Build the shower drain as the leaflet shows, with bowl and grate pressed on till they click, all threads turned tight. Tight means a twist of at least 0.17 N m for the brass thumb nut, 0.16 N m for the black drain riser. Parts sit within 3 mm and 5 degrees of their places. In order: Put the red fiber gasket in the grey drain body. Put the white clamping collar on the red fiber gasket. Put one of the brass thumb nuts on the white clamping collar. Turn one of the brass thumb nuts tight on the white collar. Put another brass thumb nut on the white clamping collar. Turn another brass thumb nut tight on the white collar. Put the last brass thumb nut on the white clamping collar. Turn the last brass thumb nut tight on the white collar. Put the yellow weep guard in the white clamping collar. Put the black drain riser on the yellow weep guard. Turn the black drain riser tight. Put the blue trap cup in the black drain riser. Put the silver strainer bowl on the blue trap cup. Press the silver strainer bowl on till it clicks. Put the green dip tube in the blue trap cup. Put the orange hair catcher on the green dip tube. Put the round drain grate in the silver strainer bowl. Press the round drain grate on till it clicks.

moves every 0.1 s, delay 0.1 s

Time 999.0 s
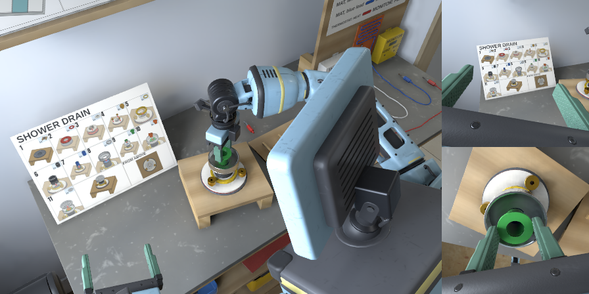C550 R497723435499600498546502589046e574671443 L445685341464506593590529533110e470752259

hold
R500509500
R500519500
R501521501
R501515501
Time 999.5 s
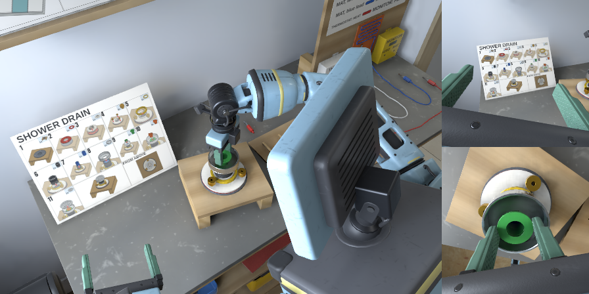C550 R497729435500600498546502589046e574674445 L445685341464506593590529533110e470752259

R500508500
hold
hold
R500500499500500500510
R500500499500500500508
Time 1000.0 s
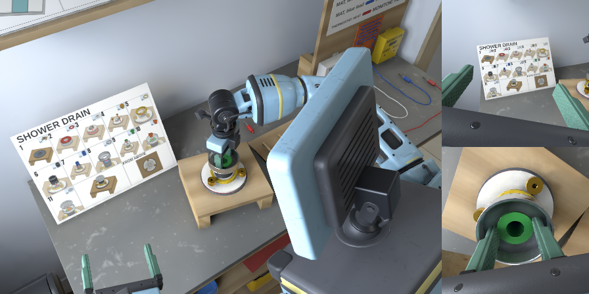C550 R497732435499600498546502589046e574675445 L445685341464506593590529533110e470752259

hold
hold
R500498500
R500489500
R501478501501500501468
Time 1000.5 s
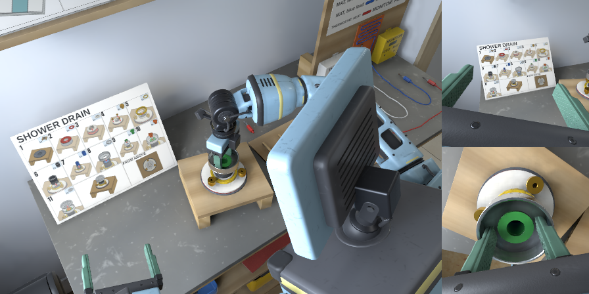C550 R497730435500600498546502589054e574674445 L445685341464506593590529533110e470752259

R509471503502499503500
R520471507503498505500
R534478512504497506500
R544487516505496507500
R548494517506495507500e560494519
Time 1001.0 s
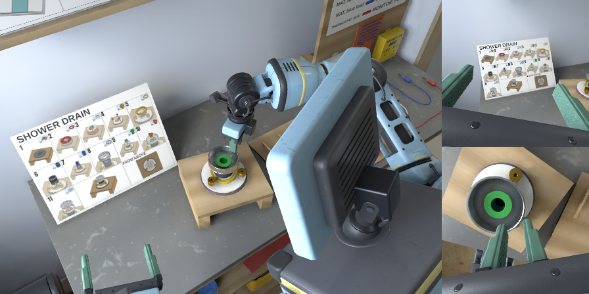C550 R508718439491600504543500590022e585668449 L445685341464506593590529533110e470752259

R549498517507496506500e561497515
R550500517507496505500e560502511
R550502517507496505500
R550503517508496503500
R550504517509497502500
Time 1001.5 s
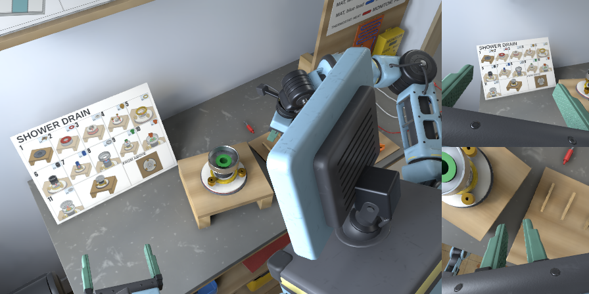C550 R536717448478596517536492593022e619668456 L445685341464506593590529532110e470753259

R550506517509497500500e553524501
R551507516508497499500
R551508517507497497500
R551509516506497495500
R551510515503497493500
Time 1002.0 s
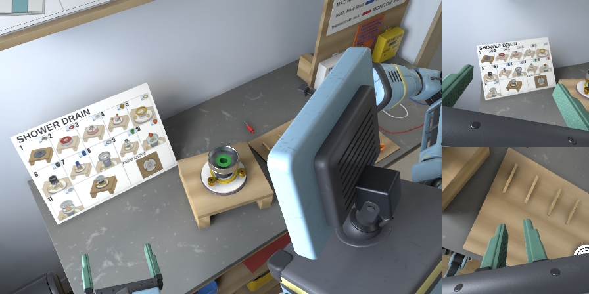C550 R567722458479592531529475592022e653683454 L445685341464506593590529532110e470752260

R552511515500498492500
R552513515498498491500
R551515514496497490500
R551516513494497491500
R551517512493497492500
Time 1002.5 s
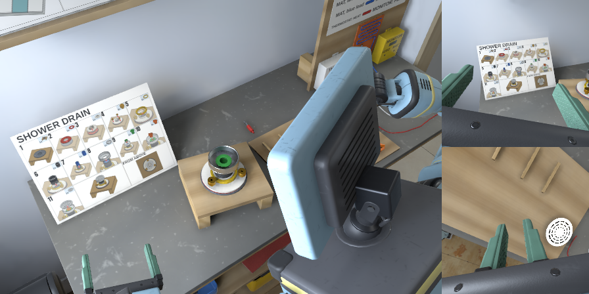C550 R592728465490596527521475595022e670694446 L445685341464506593590529533110e470752260

R550518512492497493500
R548520512492496494500
R547523512492496496500
R545527511492496497500e519518475
R540531509491496498500e515514479
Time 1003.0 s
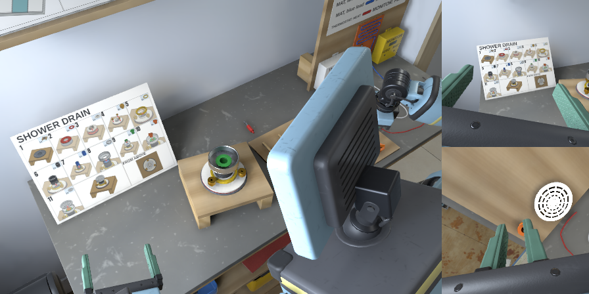C550 R621741472499599511511489599022e686707429 L445685341464506593590529533110e470752259

R534534508491496499500e511510483
R522530505494497500500e506508489
R510522502496498500500e503503495
R503512500
hold
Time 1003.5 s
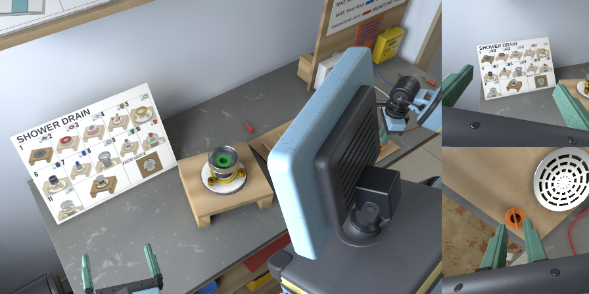C550 R632755475499600500506500600022e689710424 L445685341464506593590529533110e470752259

hold
R500500500
R500502500
R500507500
R500513500
R500515500
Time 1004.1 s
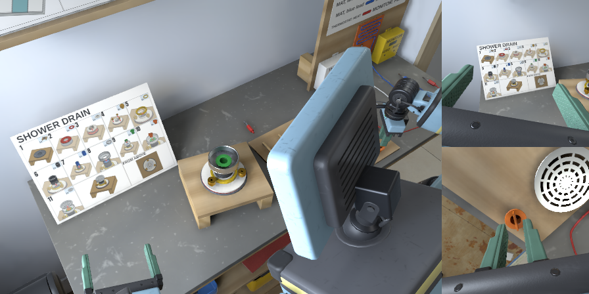C550 R632757475499600500506500600022e689710424 L445685341464506593590529533110e470752259

R500513500
R500508500
hold
hold
hold
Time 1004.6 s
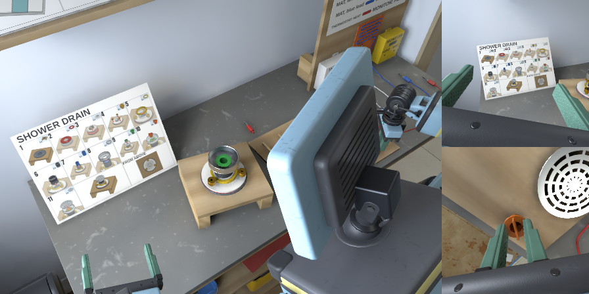C550 R632762475499600500507500600022e689710424 L445685341464506593590529533110e470752259

R500500500500500501478
hold
R500500500500500500500
hold
R499494500
R498483500500499500500
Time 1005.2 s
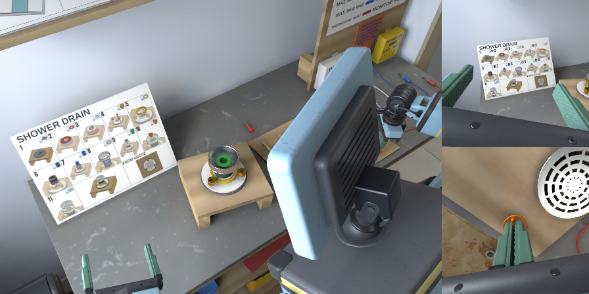C550 R632761475499600500506500600002e689710424 L445685341464506593590529533110e470752259

R492471498500498500500
R483462495500497500500e492495513
R473460493500497500500e488493519
R466463491499497500500
R461467489499496500500
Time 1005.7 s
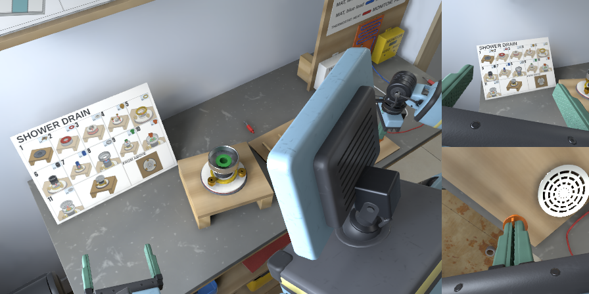C550 R623744472498600500502500600002e684706432 L445685341464506593590529533110e470752259

R458472488500496500500
R456475487500496500500
R454478487500496500500
R453480487500496500500
R453481486500496500500e464474523
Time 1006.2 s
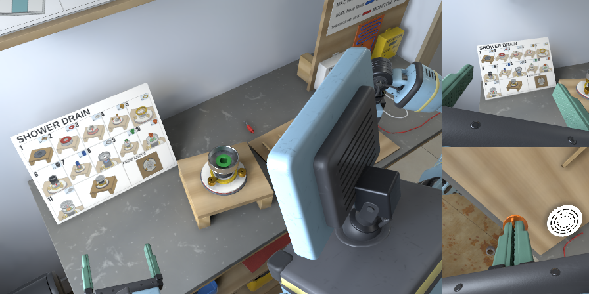C550 R599729465499600500494500600002e668694447 L445685341464506593590529533110e470752259

R453483486499496500500e463472520
R452484486500497501500
R452486486500497501500
R452487486500496501500
R451488486500496500500
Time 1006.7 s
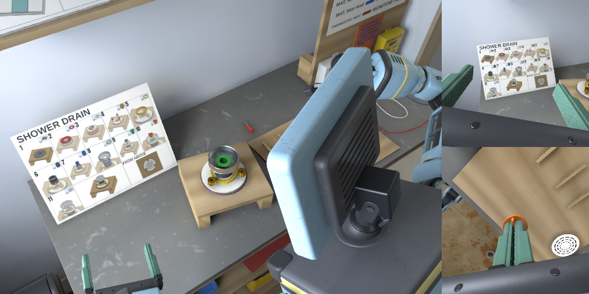C550 R575721458499600500488500599002e650683455 L445685341464506593590529533110e470752259

R451489486500496500500e452480507
R450490485500496501500e453480503
R451491485500496501500e452483500
R451492486500496500500e451487498
R450493486500496500500e450489495
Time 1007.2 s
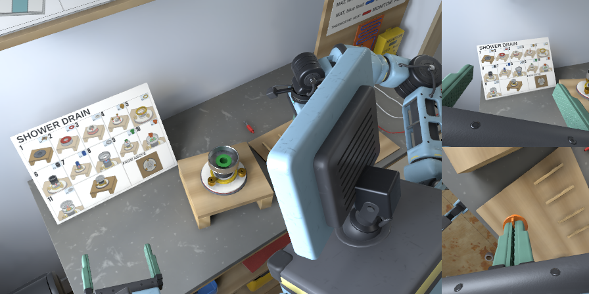C550 R546715449500600499480501598002e618671458 L445685341464506593590529533110e470752259

R450494486500496501500e451490492
R450496485500496501500
R450498485500496501500
R450500485501496500500
R451503486501496500500
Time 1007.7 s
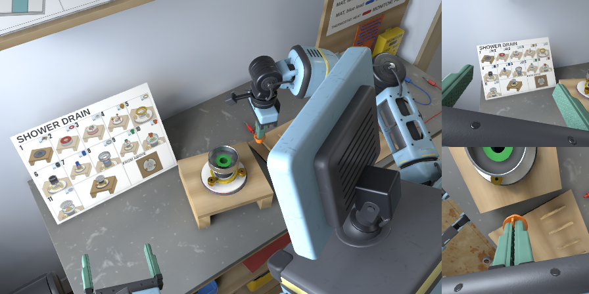C550 R518712441500600498472502596002e590668451 L445685341464506593590529533110e470752259

R452508486500496501500
R461513489500497501500
R475516493500498501500
R488513497
R496506500
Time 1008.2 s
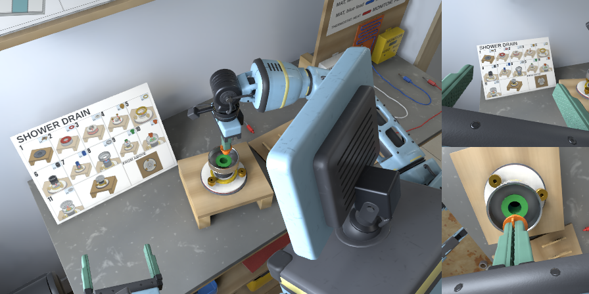C550 R498717435500600498467502594002e574672444 L444685341464506593590529533110e470752259

hold
hold
R501507500
R501514499
R500515500
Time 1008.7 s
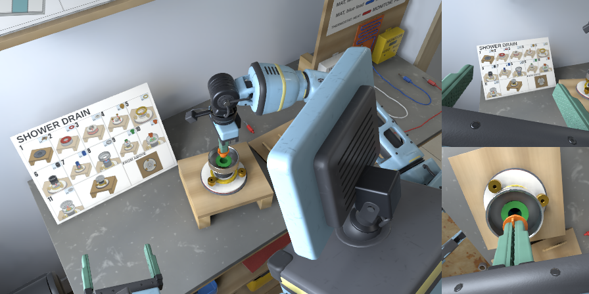C550 R497720435499600498467502594002e574673444 L445685341464506593590529533110e470752260

R500511500
R500508500
R500506500
hold
hold
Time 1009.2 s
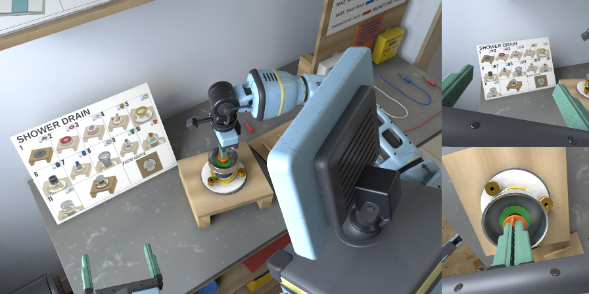C550 R497726435499600498467502594002e574676445 L445685341464506593590529533110e470752259

hold
R500505500501498500500e499498499
R501510500501496500500
R500510499500497500500
R500508500
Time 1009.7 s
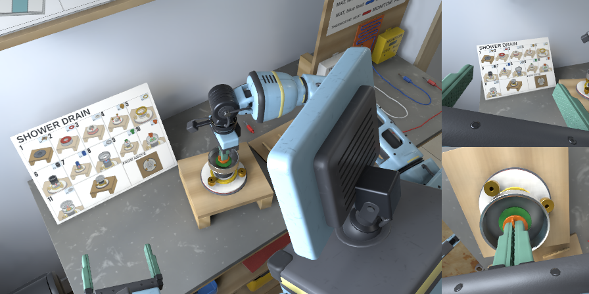C550 R498729435499600499464501593002e574676446 L445685341464506593590529533110e470752259

hold
hold
R500501500500500500512
hold
hold
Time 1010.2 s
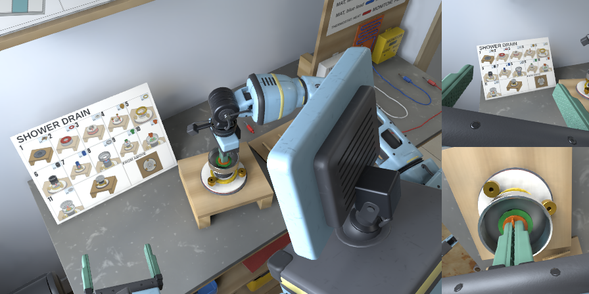C550 R497730435499600499464501593006e574677446 L445685341464506593590529533110e470752259

hold
R500498500
R500489500
R502478501500500500540
R513474508502500503540
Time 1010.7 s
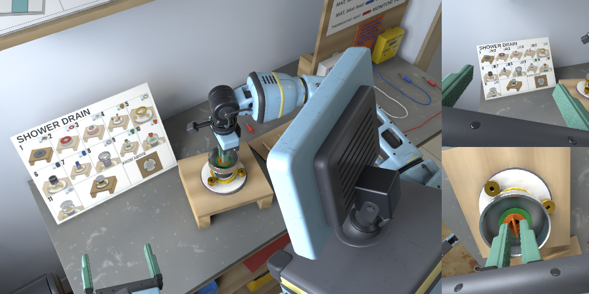C550 R498727435499600499464501593015e574676446 L445685341464506593590529533110e470752259

R526476515504500507540
R538483521505501508540
R544491524505501508540
R546497525506500507540
R546500525507501506529e557500513
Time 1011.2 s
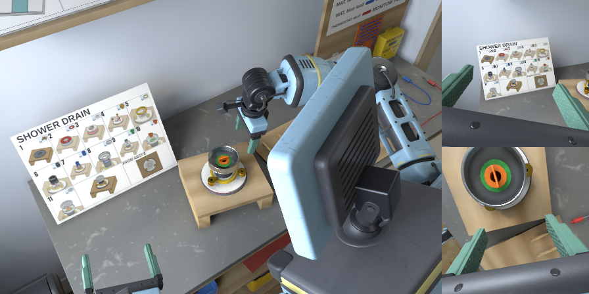C550 R518717446485598509465486593094e601671456 L445685341464506593590529533110e470752260

R546503524507501505500
R547504524507501504500
R547506525508501503500
R547506526509501503500
R547507525508501501500e551514496
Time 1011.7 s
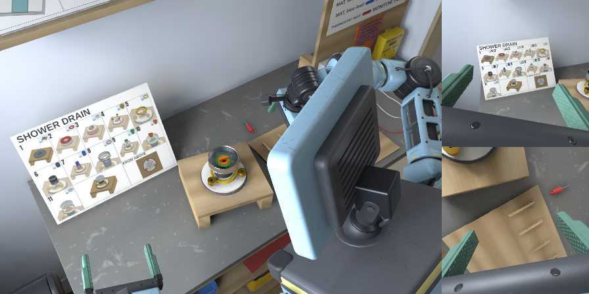C550 R544720460477594524469469590109e632677459 L445685341464506593590529532110e470753260

R547509524507502500500e547513492
R547510524506502498500
R548511524505502496500
R548512523502502495500
R548514522498502493500
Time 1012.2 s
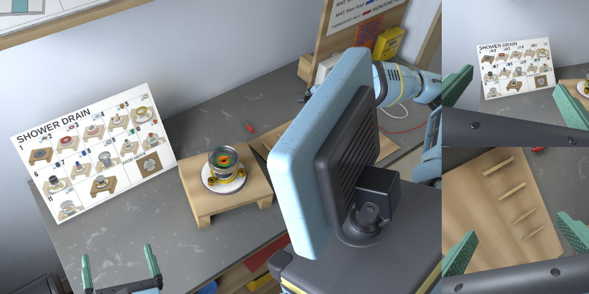C550 R567725472481592534471461587109e652684455 L445685341464506593590529533110e470752259

R548515522496502493500
R547516521495502493500
R547518520493501493500
R547519520492501494500
R546521519492501495500
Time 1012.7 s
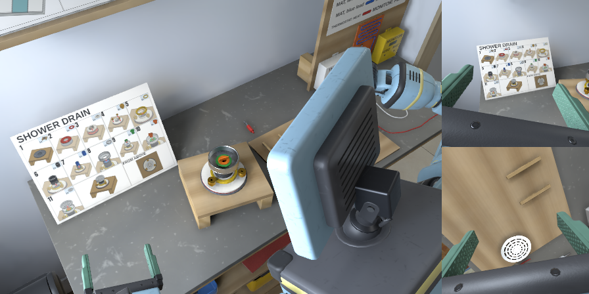C550 R596735485494597524469475592109e670696445 L445685341464506593590529533110e470752259

R545523518492501496500
R543525518492501497500
R541528517491501497500
R536533515491501498500
R530536512492501499500
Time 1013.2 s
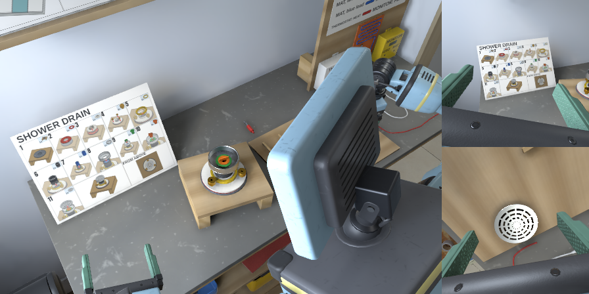C550 R619750494499600507469493595109e677701440 L445685341464506593590529533110e470752259

R519532507494501500500
R509523503496501500500
R502512500498500500500
R500504500
hold
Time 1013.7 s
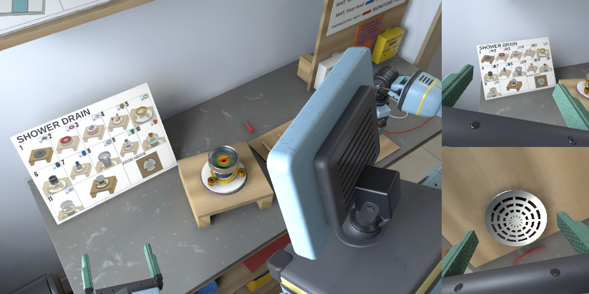C550 R624761496499600500470499595109e677702440 L445685341464506593590529533110e470752259

R500499500500500500500
R500500500
R500506500
R500511500
R500512500
R499511501
R500507500
